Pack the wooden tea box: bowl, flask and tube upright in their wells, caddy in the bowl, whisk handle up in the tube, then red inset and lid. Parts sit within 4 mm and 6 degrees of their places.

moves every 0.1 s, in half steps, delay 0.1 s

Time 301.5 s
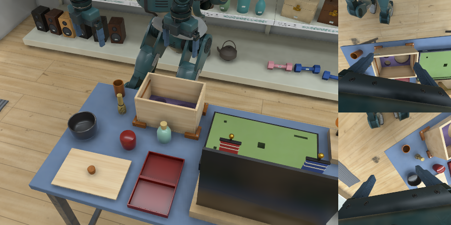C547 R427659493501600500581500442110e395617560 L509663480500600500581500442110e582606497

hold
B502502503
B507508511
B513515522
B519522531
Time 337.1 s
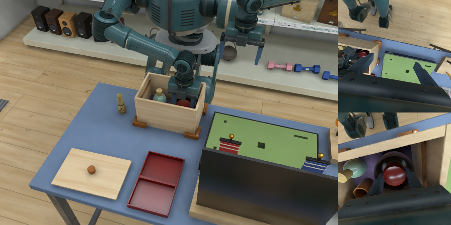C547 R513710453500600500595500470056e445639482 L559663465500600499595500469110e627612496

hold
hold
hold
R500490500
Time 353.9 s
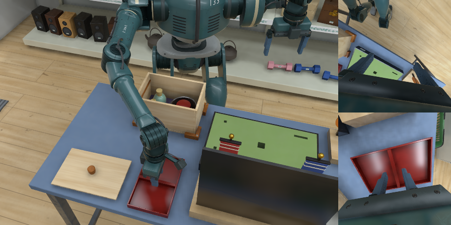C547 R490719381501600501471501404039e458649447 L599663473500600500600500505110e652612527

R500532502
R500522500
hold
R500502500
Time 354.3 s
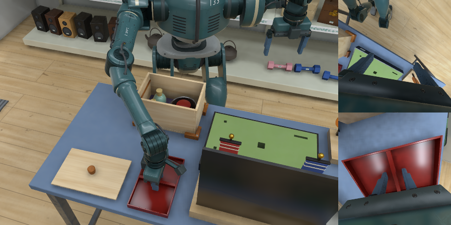C547 R490724381501600501471501404039e459652447 L599663473500600500600500505110e652612527

hold
hold
R500500500500500500460
hold
hold
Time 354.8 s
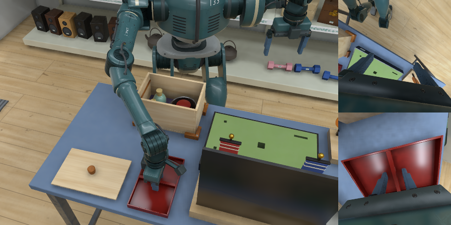C547 R489724381501600501471501404037e459652447 L599663473500600500600500505110e652612527

hold
hold
hold
hold
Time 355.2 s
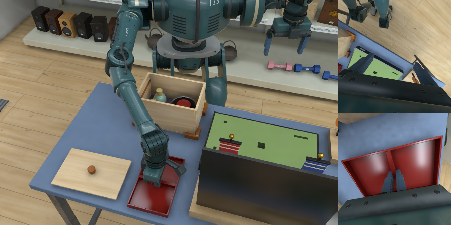C547 R489724381501600501471501404009e459652447 L599663473500600500600500505110e652612527

hold
R500496500
R500482500
R500460500e492470499
R500432500
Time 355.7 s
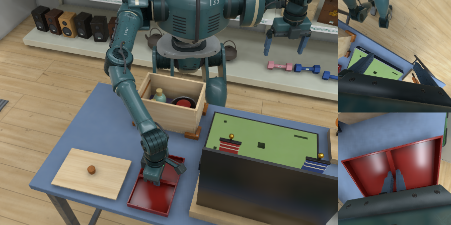C547 R490720381501600501471501404009e458649447 L599663473500600500600500505110e652612527

R500408502500498500500
R501398512500492500500
R504398524500486500500
R505412542500476502500
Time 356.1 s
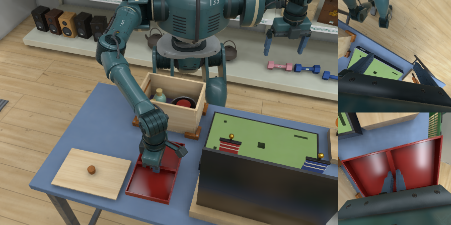C547 R490701383501600500475500403009e454640448 L599663473500600500600500505110e652612527

R508426556500468502500
R508446562500464500500
R508462562500464500500
R508474562500464500500
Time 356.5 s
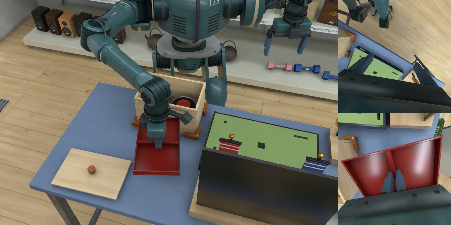C547 R492686397500600499503499400009e441628453 L599663474500600500600500505110e652612527

R510482561500462500500e467478518
R510486561500462500500
R510490561500464502500
R508494562500464502500
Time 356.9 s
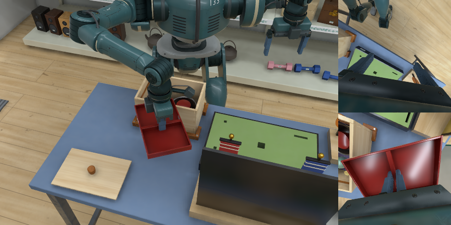C547 R494682410500600497531498405009e434624457 L599663474500600500600500505110e652613527

R508496564500462500500
R508496562500464500500
R508496562500464500500
R510496561500464500500
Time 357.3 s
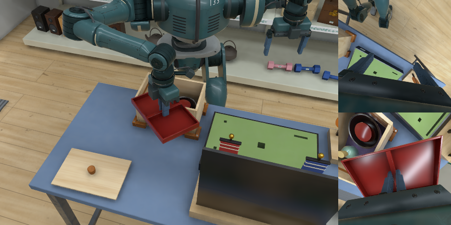C547 R495681422500600496554497416009e430623460 L599663473500600500600500505110e652612527

R510496561498464500500
R508496562498464502500
R508494562500464502500e491490509
R510496561500464500500e493490509
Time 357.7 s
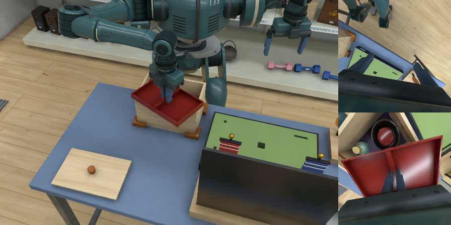C547 R497681436500600494576496435009e426623462 L599663473500600500600500505110e652612527

R510496561500464500500e494494506
R508496562500464502500e496494504
R508498558500466502500e498496502
R507506548500472500500e500502500
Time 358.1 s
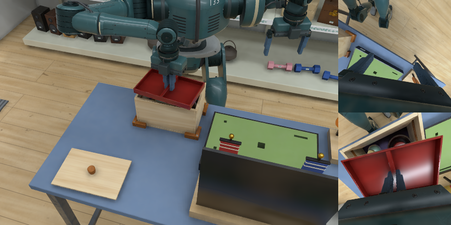C547 R500680450501600494591497458009e425621464 L599663473500600500600500505110e652612527

R504514536500478500500e500502500
R503520520500488500500
R503520508
R500514502
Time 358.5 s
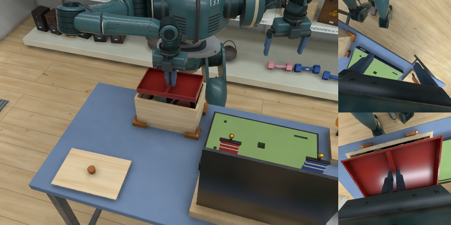C547 R501684456501600494596497471009e425622463 L599663474500600500600500505110e652613527

hold
hold
hold
R500506498
R500512498
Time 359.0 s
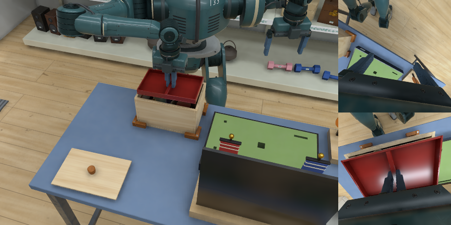C547 R501685456501600494596497471009e425622463 L599663473500600499600500505110e652613527

R500516500
R500514500
R498508502
R496504506
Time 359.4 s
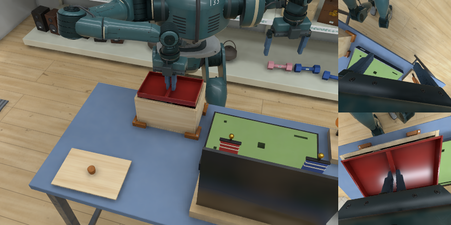C547 R501688456502600494596497471009e425624462 L599663473500600500600500505110e652613527

R498504504
R500506500502500502500
R500508500506500502500
R500508500506500502500
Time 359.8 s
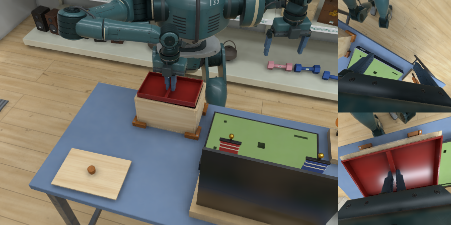C547 R500689457501600496596498470009e425625462 L599663473500600500600500505110e652613527

R500510498506500502500
R500514498504500502500
R500518498502500502500
R502520500
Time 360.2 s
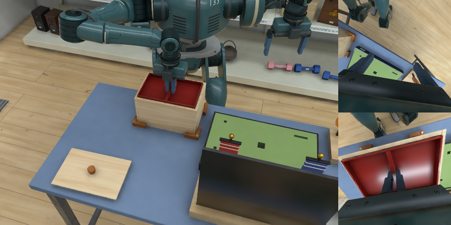C547 R500692456500600499596500470009e426626461 L599663473500600500600500505110e652613527

R502518500
R500514500
R500508500
hold
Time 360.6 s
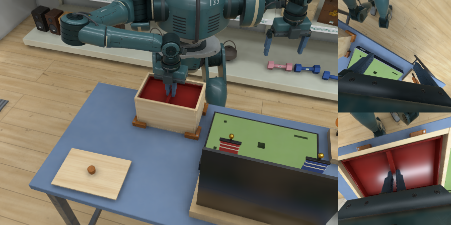C547 R501696456500600500596500470009e427628460 L599663474500600500600500505110e652613527

hold
R500502500500500500523
hold
hold
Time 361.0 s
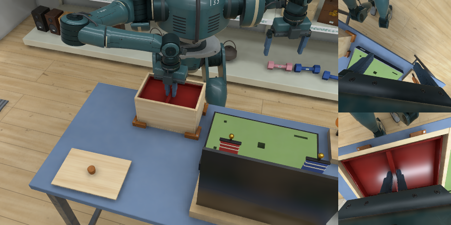C547 R501696456500600500596500470022e426628460 L599663474500600500600500505110e652613527

hold
hold
hold
R500490500
R500470500
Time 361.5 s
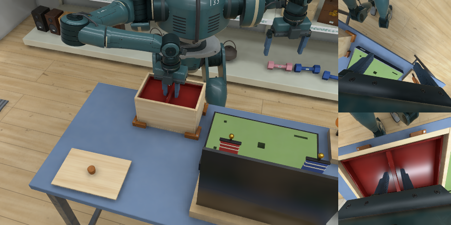C547 R501696456500600500596500470032e427628460 L599663473500600500600500505110e652613527

R489452489
R472440472498500500500e474472526
R455452453496500500500
R437480436494498502500
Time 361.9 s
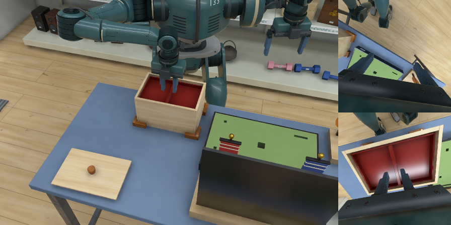C547 R496685452500600498596500471032e421624465 L599663473500600499600500505110e652612527

R427504427494498502500
R422516423494500502500
R422520423492500503500
R425520425492498503500
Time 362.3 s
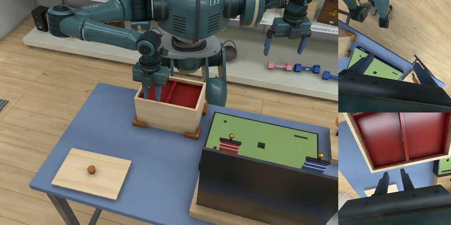C547 R482685438499600495596500471032e414628471 L599663473500600500600500505110e652612527

R424520423492498503500e479512519
R424520423492500503500
R426518423492500503500
R425520425492498503500
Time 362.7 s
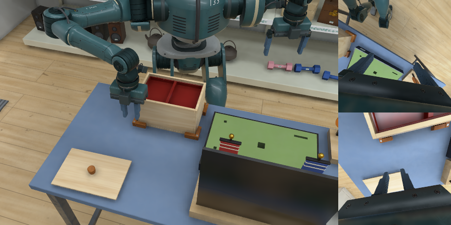C547 R463690419497599489596500472032e408632475 L599663474500600499600500505110e652613527

R424520423492498503500
R424520423492500503500
R426522423492500503500
R429528425492498503500
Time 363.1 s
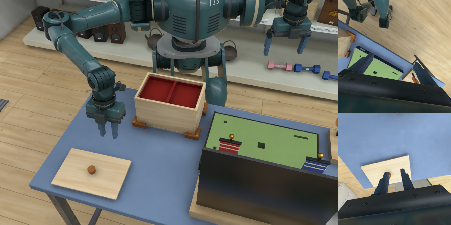C547 R446694403496599484596500473032e408636474 L599663473500600499600500505110e652613527

R439540436492498501500
R459556455494500500500
R476558472e513516485
R493546486
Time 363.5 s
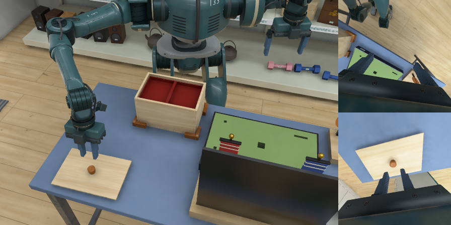C547 R433705391496598481596499473032e411640471 L599663474500600499600500505110e652613527

R502528496
hold
hold
R500500500
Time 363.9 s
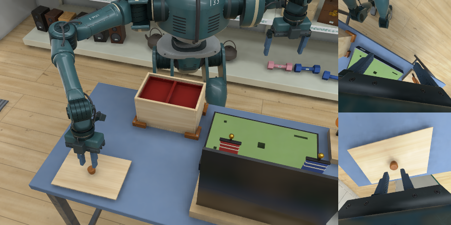C547 R433710390496598480596499473032e411641470 L599663473500600499600500505110e652613527

hold
R500508500500500500522
R502522502
R502534502
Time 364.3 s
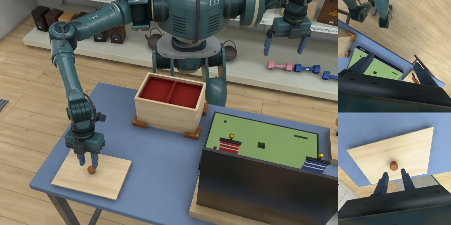C547 R433712390496598480596499473043e411642470 L599663474500600499600500505110e652613527

R500538500
R500534500
R500526500498500500500
R500516500
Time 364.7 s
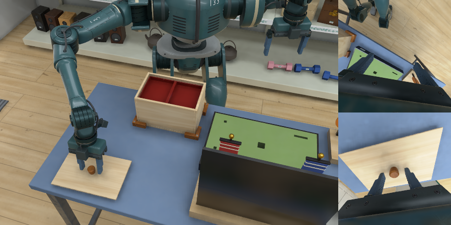C547 R433719390495598480596499473054e412645469 L599663473500600500600500505110e652613527

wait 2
R500500500
hold
R500500500500500500460
R500500500500500500460
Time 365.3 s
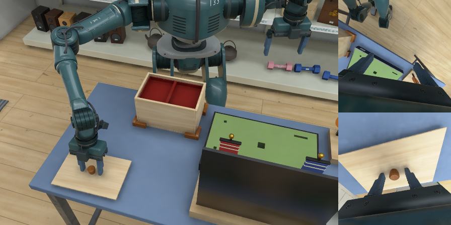C547 R433720390495598479596499473050e412646469 L599663473500600500600500505110e652613527

R500500500500500500460
R500500500500500500460
R500500500500500500467
hold
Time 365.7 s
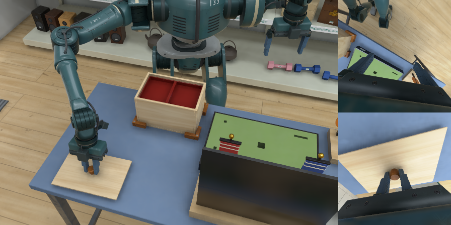C547 R433720390495598479596499473025e412646469 L599663474500600500600500505110e652613527

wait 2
R500490500
R500472500
R506444504
R513418511
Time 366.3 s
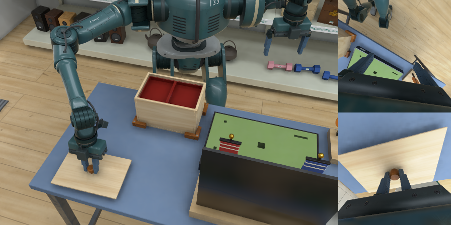C547 R433716390495598479596499473025e411643470 L599663473500600500600500505110e652613527

R526406524
R539410539
R552422551
R560436560500502500500e486468523
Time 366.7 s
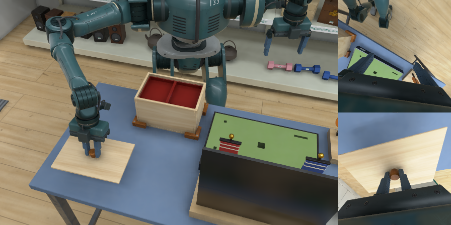C547 R439699395495598479596499474025e408638474 L599663473500600500600500505110e652613527

R567450568
R571460571500502498500
R575468573
R575470575498500500500
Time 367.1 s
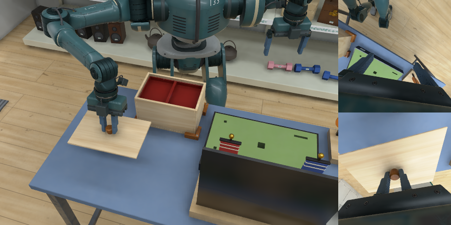C547 R453687409495597478596499472025e406632478 L599663473500600500600500505110e652612527

R575470575
R575470575500500498500
R575470575500502498500e523468484
R575470575
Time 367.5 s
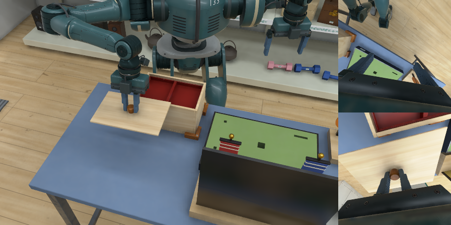C547 R472680428495597476596498472025e409626476 L599663473500600500600500505110e652612527

R575470575
R577472575500500498500
R575476573
R573486573e562460468
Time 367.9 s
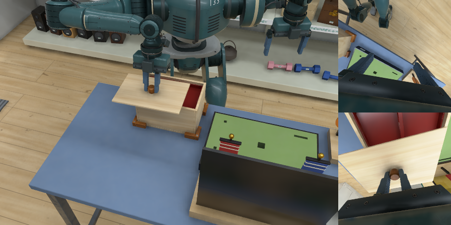C547 R488674444495597476596498471025e418619469 L599663473500600500600500505110e652612527

R562506562500502500500e560468470
R543532539e544492471
R521544521e527510478
R509538509e511510487
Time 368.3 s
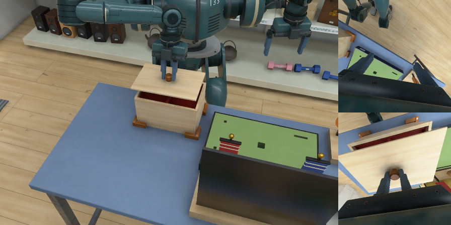C547 R500677455494597475595498470025e429616463 L599663474500600500600500505110e652612527

R502522504
hold
hold
R500500500
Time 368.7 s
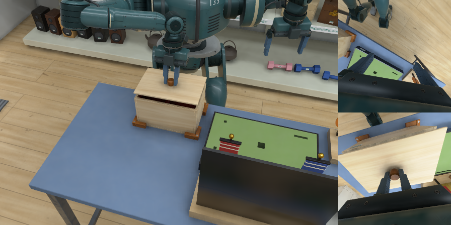C547 R500681456495597475595498470025e429617463 L599663473500600500600500505110e652613527

hold
R500502500
R500508500
R500514500
R500514500
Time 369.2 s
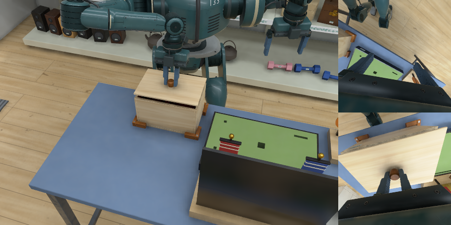C547 R500683455495597475595498470025e429618462 L599663473500600500600500505110e652613527

R500508502
R498504504
R496502504
R498502502
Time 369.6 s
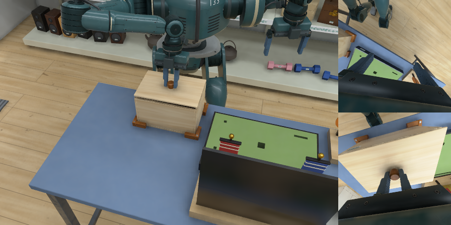C547 R500685456495597475595498470025e429618462 L599663473500600500600500505110e652613527

R500504500502500500500
R500506500504500502500
R500506500504500502500
R502506498504500502500
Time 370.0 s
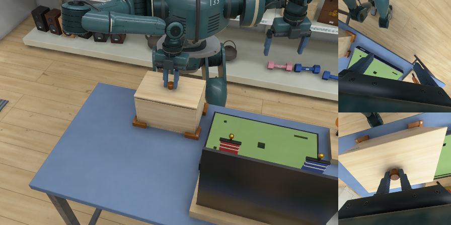C547 R500686456494597478595499470025e430619461 L599663473500600500600500505110e652613527

R502506498
hold
hold
R500502500500500500521
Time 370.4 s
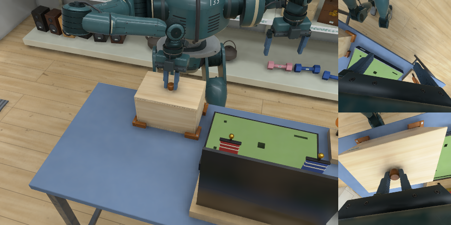C547 R500687456494598479595500470025e430620461 L599663474500600499600500505110e652612527

hold
hold
hold
hold
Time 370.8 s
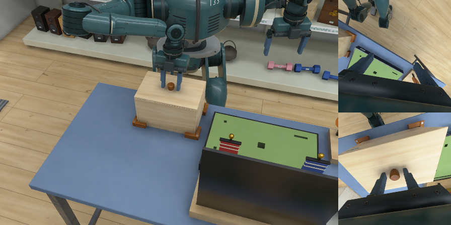C547 R500687456494598479595500470046e430620461 L599663474500600500600500505110e652613527

hold
R500490500
R500474500
R498452500
R496432502
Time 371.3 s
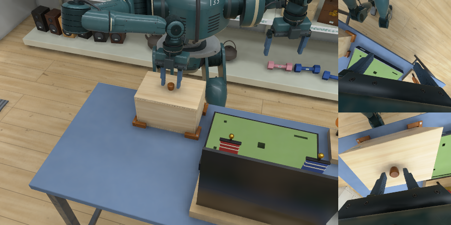C547 R500683456494598479596500470046e430619461 L599663473500600500600500505110e652613527

R483422513
R462426529
R446440538e445480552
R443460540e444490554
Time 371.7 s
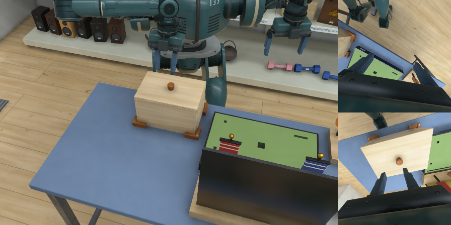C547 R493665462494597478596499471046e421612471 L599663473500600500600500505110e652612527

R450478536
R464488527
R479494515
hold
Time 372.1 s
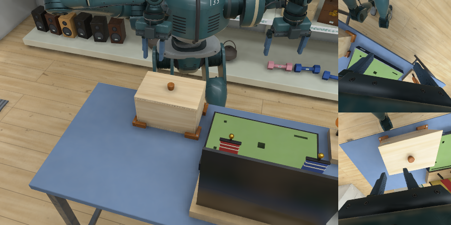C547 R485662467494597478596499471046e414612478 L599663474500600500600500505110e652613527

hold
hold
hold
hold
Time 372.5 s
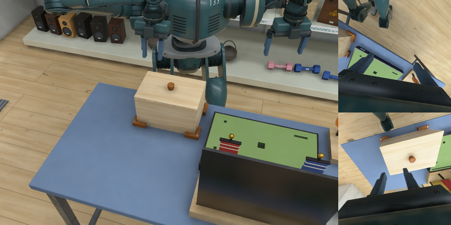C547 R484662468494597479596500471046e413613479 L599663473500600500600500505110e652613527

hold
hold
hold
hold
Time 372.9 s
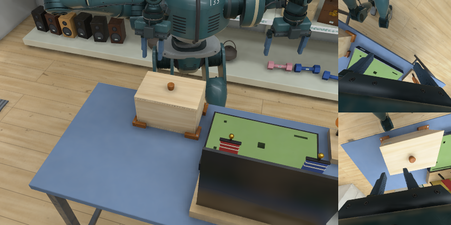C547 R484662468493597479596500470046e413613479 L599663473500600500600500505110e652612527

hold
hold
hold
hold
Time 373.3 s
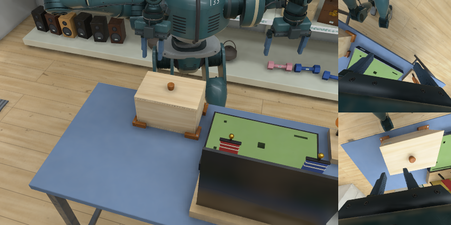C547 R484662468493597479596500470046e413613479 L599663473500600500600500505110e652612527

done
